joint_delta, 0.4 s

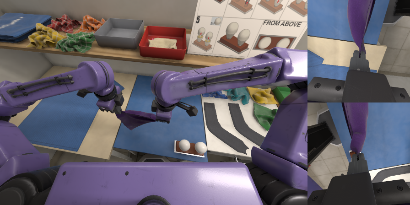R joints 123 31 80 130 -35 -94 43, 300 -40 282, 0 -1 -100, 98 -20 0, 2. L joints 100 59 97 135 -34 -120 17, 340 163 281, 0 0 -100, -98 20 0, 2. Torso joints 752. Base. Head 0 57. Camera 120 0 694, 54 0 -84, 0 -100 0

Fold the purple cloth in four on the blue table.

R499500499501498501500502 L477519520504502483495503 T501 B500500500 E501500
